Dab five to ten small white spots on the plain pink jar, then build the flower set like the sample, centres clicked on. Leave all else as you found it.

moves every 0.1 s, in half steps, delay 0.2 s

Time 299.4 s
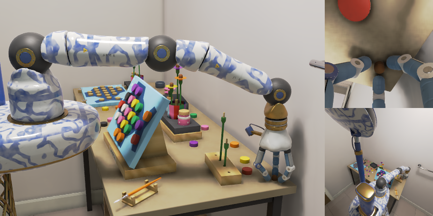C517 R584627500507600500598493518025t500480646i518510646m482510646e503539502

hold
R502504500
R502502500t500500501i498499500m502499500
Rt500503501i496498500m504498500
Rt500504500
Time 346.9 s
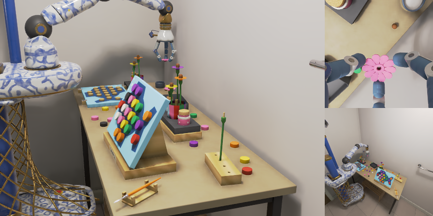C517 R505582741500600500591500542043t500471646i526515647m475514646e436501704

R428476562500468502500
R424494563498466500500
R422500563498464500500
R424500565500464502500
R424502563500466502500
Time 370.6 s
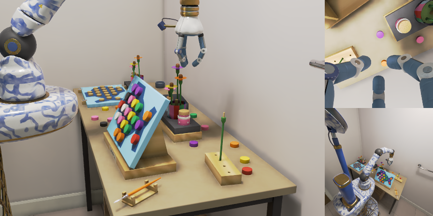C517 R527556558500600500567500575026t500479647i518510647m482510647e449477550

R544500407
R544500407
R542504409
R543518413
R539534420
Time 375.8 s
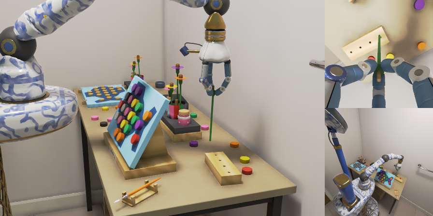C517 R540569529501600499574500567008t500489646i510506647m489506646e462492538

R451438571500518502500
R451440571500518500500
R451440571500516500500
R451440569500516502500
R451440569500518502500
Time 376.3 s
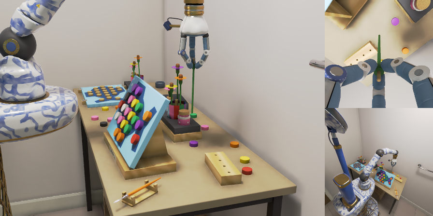C517 R525551550502600499585499552008t500489646i510506647m489506646e444473549

R451438571500518502500
R451438571500516502500
R453440569500516500500i479486484m522489484
R454444565498516500500
R463454554500514500500
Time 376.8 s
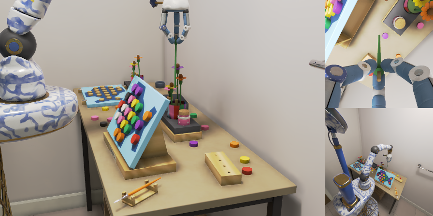C517 R512535570502600499593499537008t500489646i510506647m489506646e431464555

R475468538500510500500
R488484518
hold
R500500500
hold
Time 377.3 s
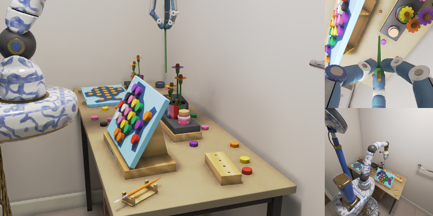C517 R506527578502600498595499530008t500489646i510505647m490506646e427462557

hold
B500503500
B500508500
B500514500
B501519500
B501524500
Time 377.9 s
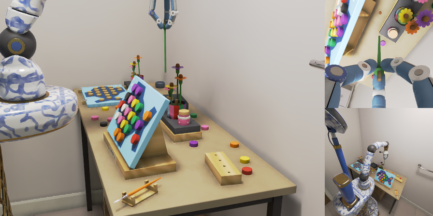C517 R505527581502600498595499530008t500489646i510505647m490506646e426462560

B501529500
B500533500
B501538500
B501542501
B501545501
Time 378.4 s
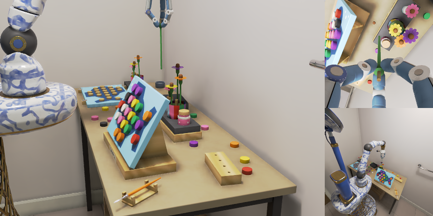C517 R501527597502600498595499530008t500489646i510505647m490506646e421462577

Rm521488485 B501548500
B501551500
B501552500
B501553500
B502555500
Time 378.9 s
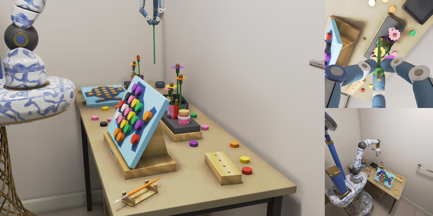C517 R495527621502600498595499531008t500489646i510505646m490506646e416462597

B502555501
B501555501
B501554500
B501552500
B501549500
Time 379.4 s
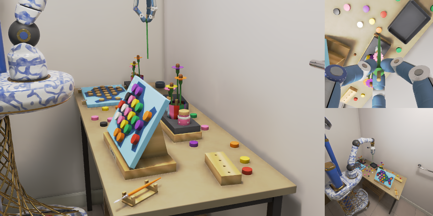C517 R487527650502600498595499531008t500489646i510505646m490506646e408462626

B501547500
B501545500
B501541501
B501537501
B501532500
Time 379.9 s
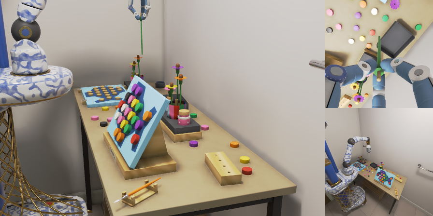C517 R479527677502600498595499531008t500489646i510505646m490506646e400462656

B501527500
B501522500
B500517500
B500512500
B500506500
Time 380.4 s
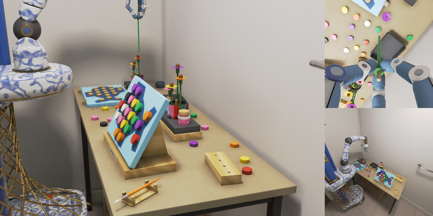C517 R476527690502600498595499531008t500489646i510505646m490506646e396462668

hold
hold
hold
hold
R497500525
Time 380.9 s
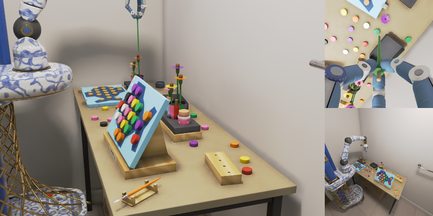C517 R475527692502600498595499531008t500489646i510505646m490506646e395462671

R495500549
R494500575
R492500592
R492500602
R492500604
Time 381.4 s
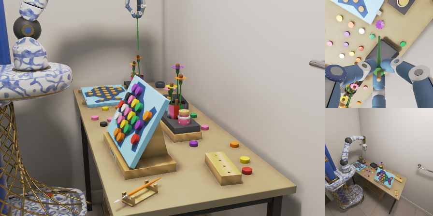C517 R474527707502600498595499531008t500489646i510505646m490506646e398465676

R492500602
R492500602
R492500602500500500500
R492502602
R492508602
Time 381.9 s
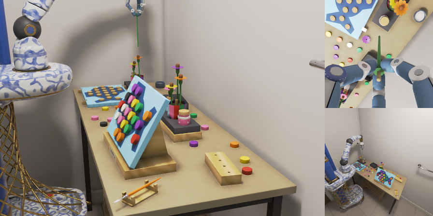C517 R472527733502600498595499531008t500489646i510505646m490506646e403471687

R493516598
R496542585
R495570569
R496586547
R498594531
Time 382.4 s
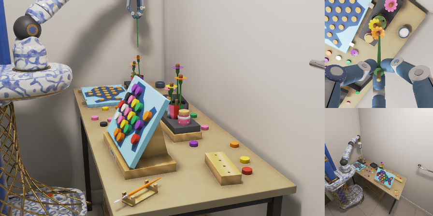C517 R470536760502600497595499531008t500489646i510505646m490506646e411489707

R498598516
R499596510
R499576504
R500552502
R500526500
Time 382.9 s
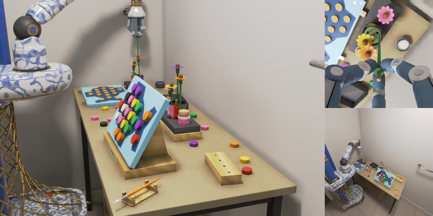C517 R469560765501600497595499531007t500489646i510505646m490506646e411492709

R500508500500502500500
hold
Rm521489486
R500500498
R501512492502500502500
R502524486
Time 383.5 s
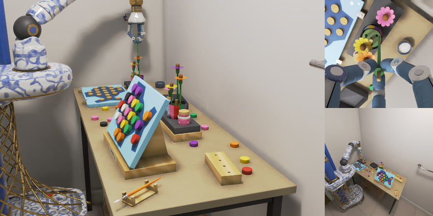C517 R469565765502600498595499530008t500489646i510505646m490506646e412493709

R504526485
R503520490
R501516494
R499514496
R500516498
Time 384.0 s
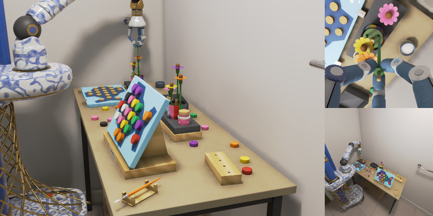C517 R470571763501600498595500530008t500489646i510505646m490506646e412492708

R500514500
hold
hold
hold
R500514498502500502500
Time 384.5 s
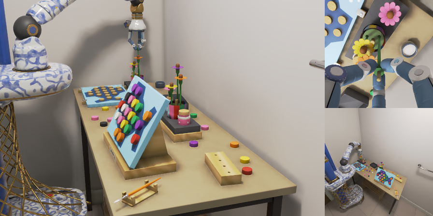C517 R470574762501600498595500530008t500489646i510505646m490506646e413492708

R500528498
R500530500
R500522500
R500510500
R500502498
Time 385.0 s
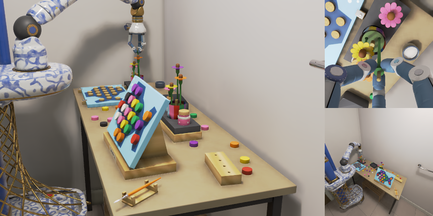C517 R470579762500600499595500530008t500489646i510505646m490506646e414494708

hold
hold
hold
hold
R500502500
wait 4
Rt500509495i488493493m511494494
Rt500501500i499500500m501500500
Rt500499500i501500500m499500500
Rt500498500i501501500m499501500
Rt500498499i502501499m499501499
Rt500498500m498501500
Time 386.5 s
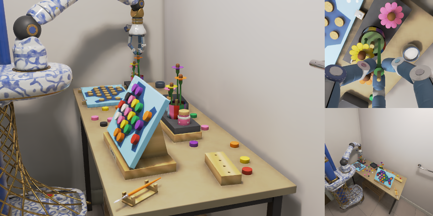C517 R470580762500600499595500530011t500487647i512507647m488507647e414494708

Rt500497500i503502500m497502500
hold
hold
Rt500499500
Rt500499500
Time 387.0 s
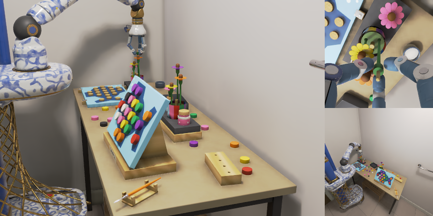C517 R470580762500600499595500530018t500483646i515508647m485509646e414494708

hold
hold
R500476500
R499452496500498500500t500497500i503502500m497501500
R501444480500492500500t500491500i508505500m493504500
R506454457500486500500t500486500i512507500m488507500
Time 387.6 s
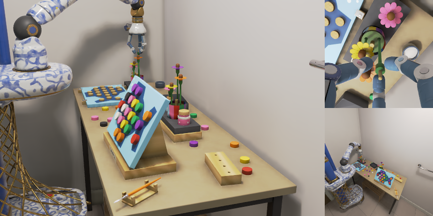C517 R470577762500600499595500530020t500482646i515509647m485509646e414493708

R510486428500478500500t500487500i512507500m488507500
R512520408500470500500m492505500
R512540399500466502500
R512546399500466502500
R513548401500468500500
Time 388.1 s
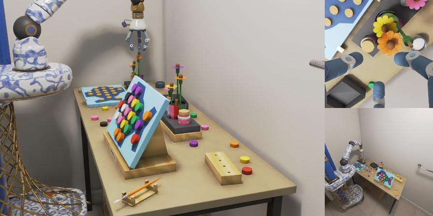C517 R472573745501600500588500548050t500467646i528516647m472516646e412484698

R513546401500468500500
R511546402500468500500
R511550402500468500500
R512558410500470500500
R511570420500474500500
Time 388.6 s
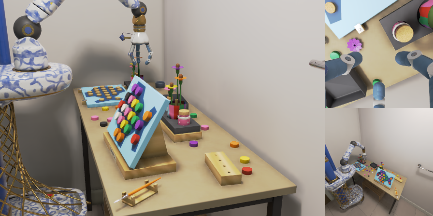C517 R475586718500600500568500573051t500466646i529517647m471517646e416479684

R508584440500480500500
R504590459500486500500
R503578475498492500500
R501558490
R500530498
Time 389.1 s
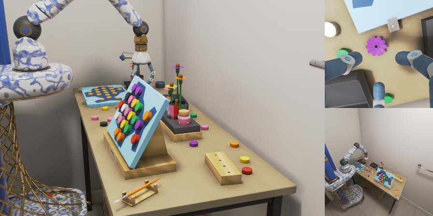C517 R478610700499600500552500585051t500466646i529517647m471517646e427488676

R500508500
hold
hold
R500518500
R500536498
R500542498
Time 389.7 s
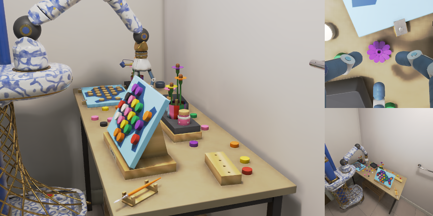C517 R478614700500600500552500585051t500466646i529517647m471517646e429492677

R500542500
R500538500
R500532500
R500518500
hold
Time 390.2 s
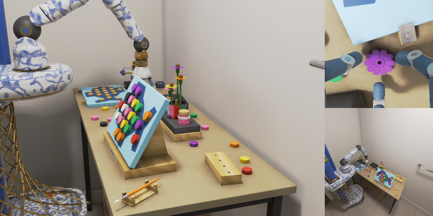C517 R478624700500600500552501585051t500466646i529517647m471517646e432498678

hold
hold
R500502500t500505500i495497500m504497500
Rt500510500m508495500
R500502500t500504500m504498500
Rt500499500i499500500m501500500
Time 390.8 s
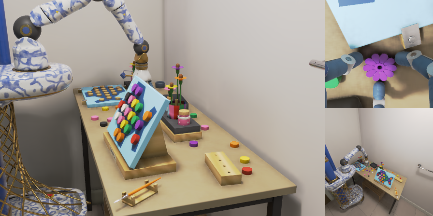C517 R478627700500600500552500585045t500470646i527515647m474515646e433500678

R500504500t500502499i495496498m503498499
R500506500i495497498
Rt500504499
R498506500
Ri497497499
hold
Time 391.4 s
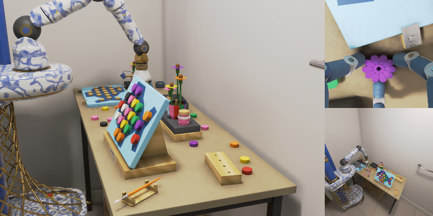C517 R478627700500600500552500585043t500470647i525515646m475515646e433500678

R498502498
R498484498
R498460500
R499430508
R498412514
R498404527500498500500
